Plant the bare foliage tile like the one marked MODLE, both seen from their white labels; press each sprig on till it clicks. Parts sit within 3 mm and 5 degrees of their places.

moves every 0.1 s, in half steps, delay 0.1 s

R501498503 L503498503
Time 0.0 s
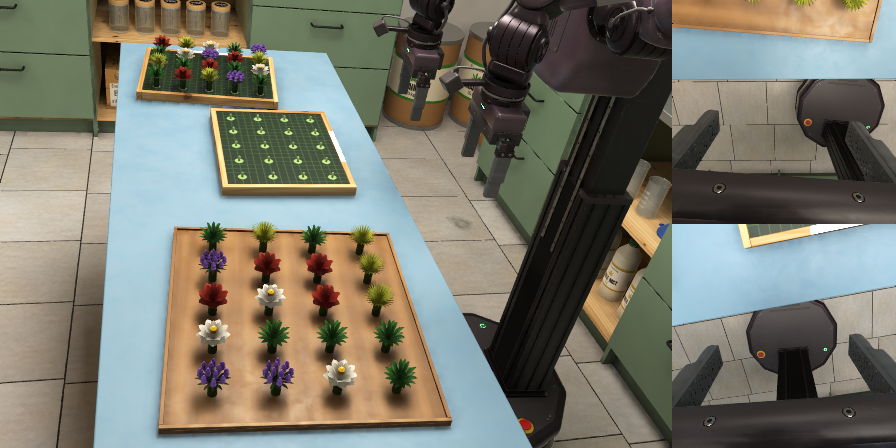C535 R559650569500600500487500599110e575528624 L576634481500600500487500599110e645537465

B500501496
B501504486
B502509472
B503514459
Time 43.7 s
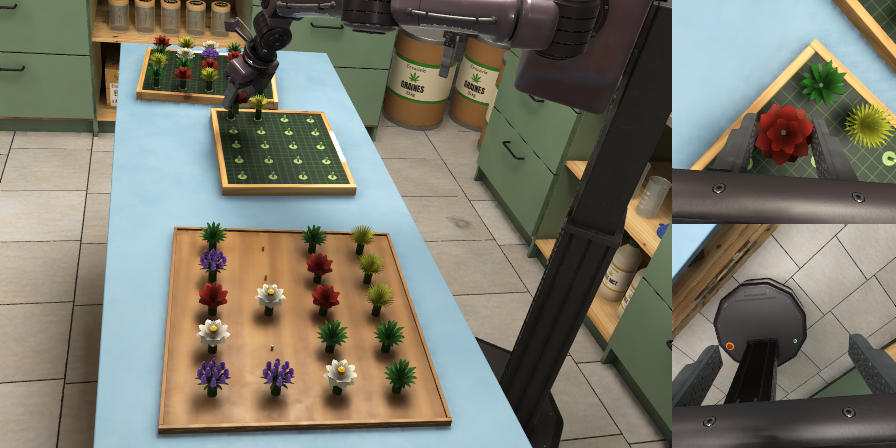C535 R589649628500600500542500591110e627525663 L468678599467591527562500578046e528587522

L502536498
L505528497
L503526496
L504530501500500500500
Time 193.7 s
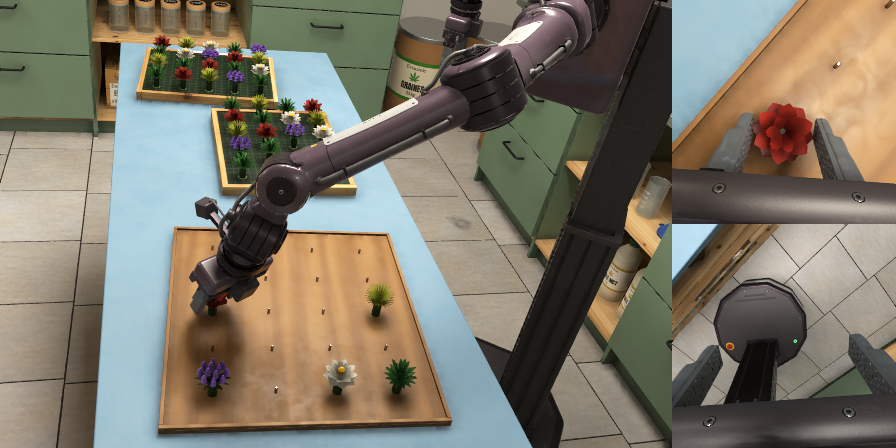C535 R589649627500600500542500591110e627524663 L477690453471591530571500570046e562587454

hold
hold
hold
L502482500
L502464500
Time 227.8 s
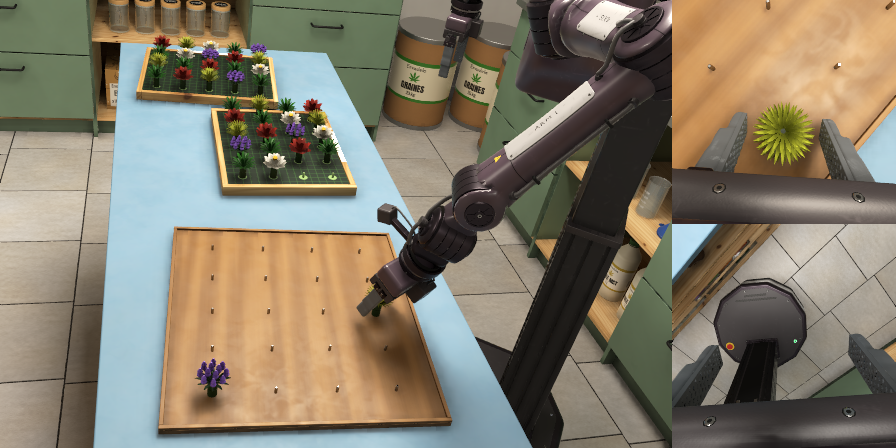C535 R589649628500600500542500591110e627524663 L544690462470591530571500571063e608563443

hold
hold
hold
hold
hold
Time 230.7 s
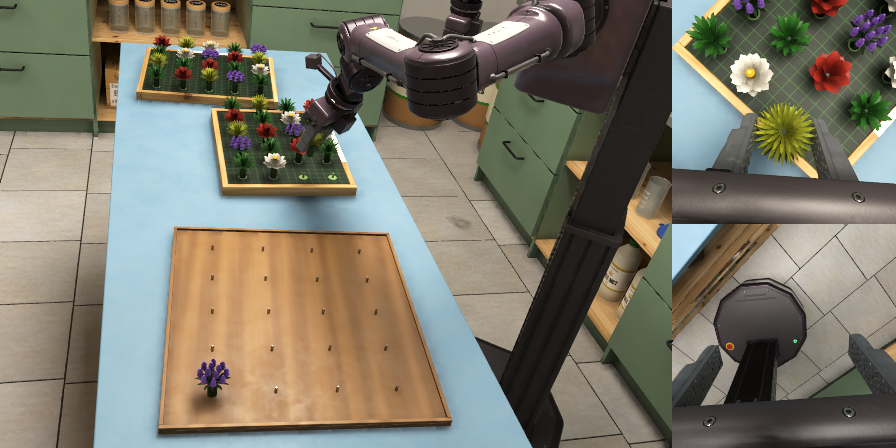C535 R589650628500600500542500591110e627524663 L510671556467591526563500578046e548591466

L498498514
L502498502
hold
hold
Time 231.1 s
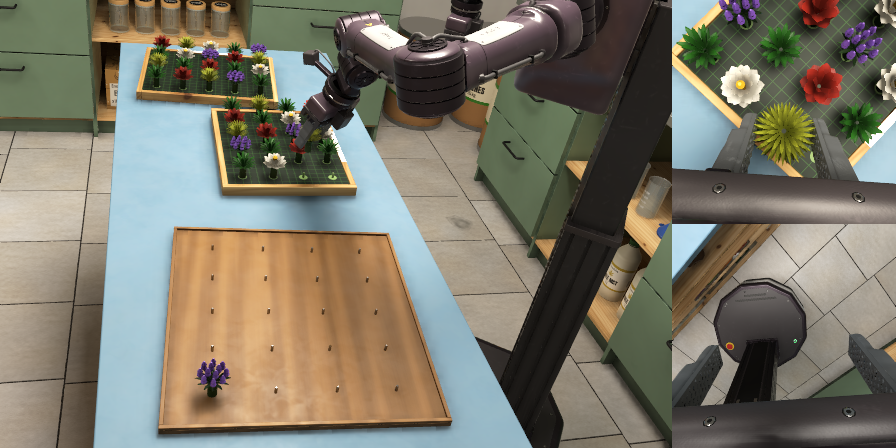C535 R589649628500600500542500591110e627524663 L510671558467591526562500578046e547592468

L500530502
L499558504
L501556504
L502544500
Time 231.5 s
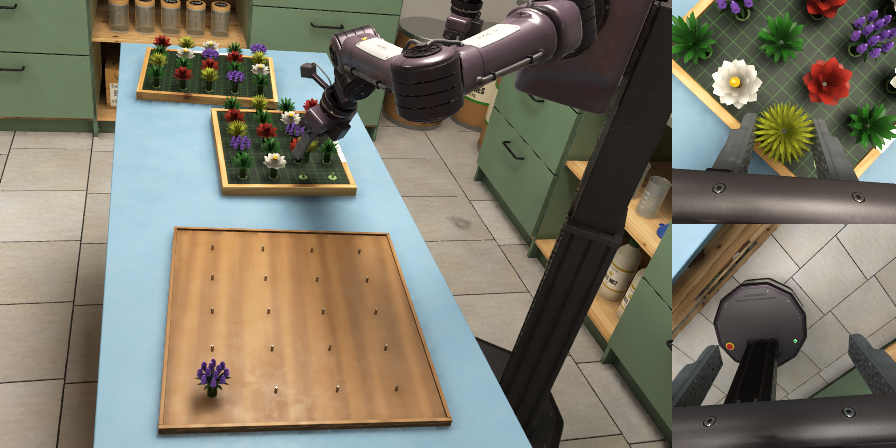C535 R589649628500600500542500591110e627524663 L509680559467591526562500578046e546595469

L504536499
L504530501
L502526500
L502526500
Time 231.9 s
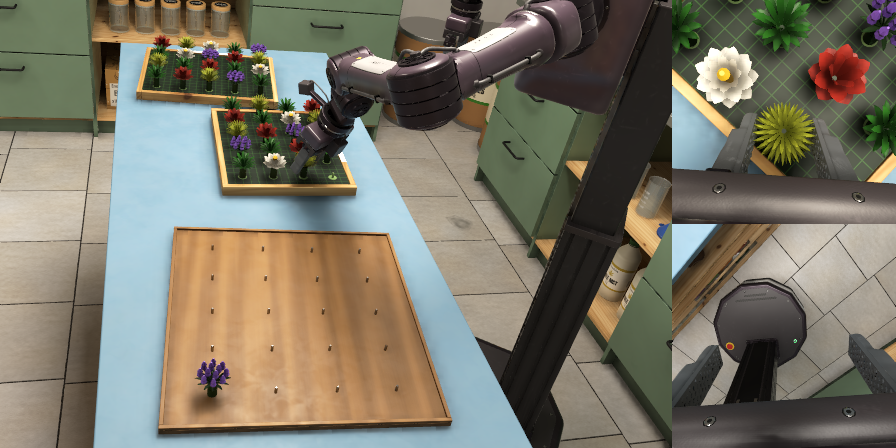C535 R589649627500600500542500591110e627524663 L509687558466590526562500578046e546598470

L502532500
L502540498
L502542498
L502536498
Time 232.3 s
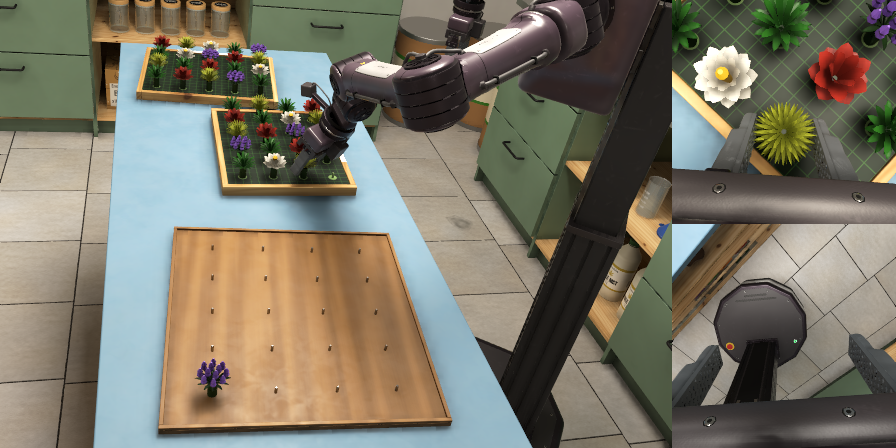C535 R590649627500600500542500591110e626525663 L509688559464589527562501578047e547598470

L505514497
L505494497e493488503
L504490499e493490505
hold
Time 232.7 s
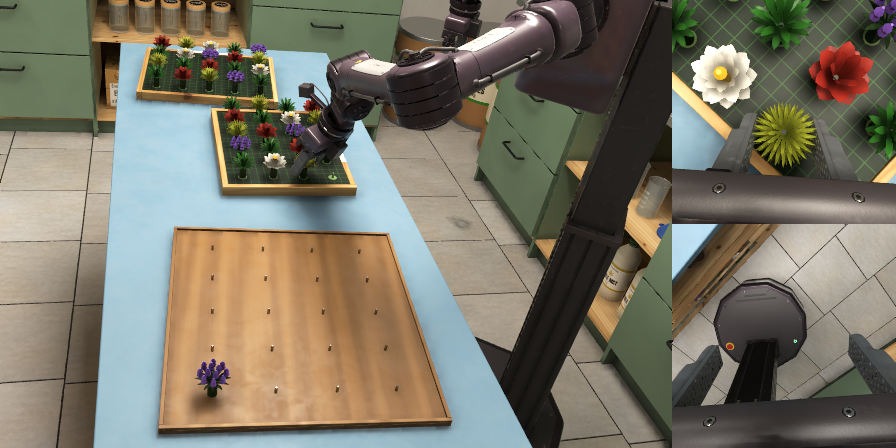C535 R588650628501600500542500591110e627525663 L509688559467591526562500578046e546597470

hold
hold
hold
L502488498500500500513
hold
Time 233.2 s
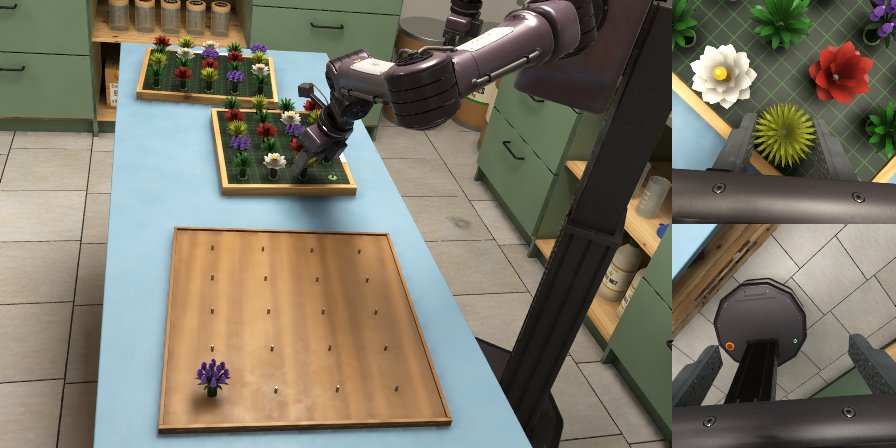C535 R589649628500600500542500591110e627524663 L509688559467591526562500578046e546597470

L504490501
hold
hold
hold
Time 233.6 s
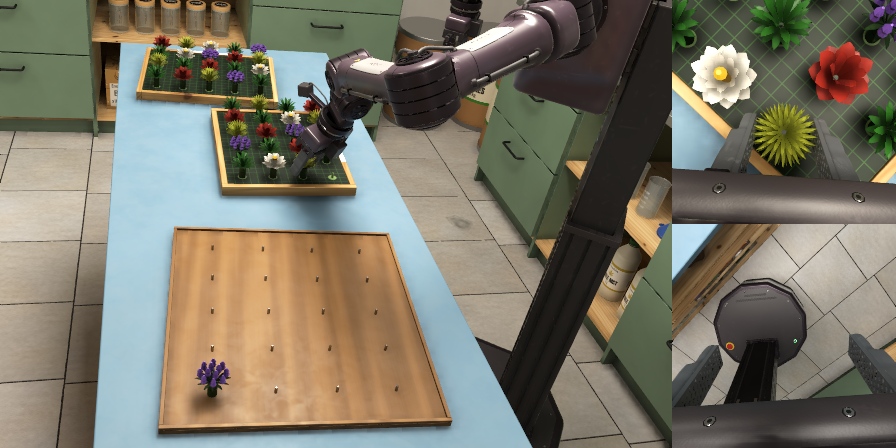C535 R589649627500600500542500591110e627524663 L509687558467591526562500578059e546597470

L502498500
L500486500
L500470498
L502450486
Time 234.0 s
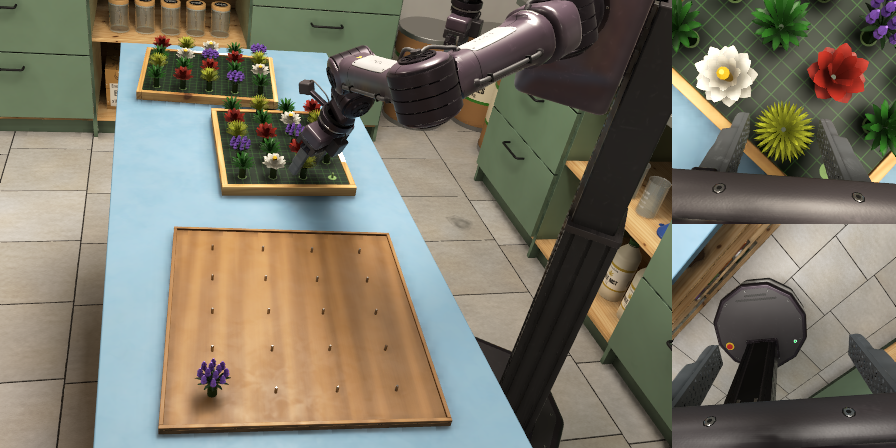C535 R589649628500600500542500591110e627524663 L509684558467591526562500578059e546596469

L501440468500498500500
L495456437500494500500
L492482406500492500504
L487494393500490500500
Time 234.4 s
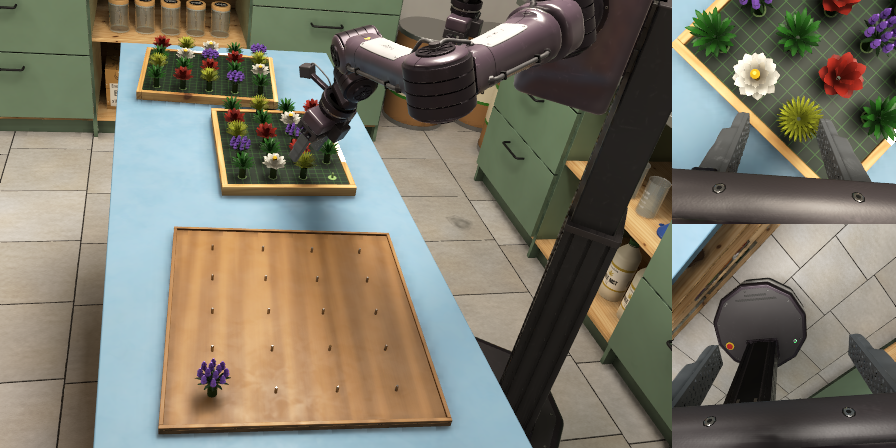C535 R589649628500600500542500591110e627524663 L508674548466591525560500580059e555589459

L488498391500490500500
L487500393500490500500
L489500395500490500500
L489498395500490500500
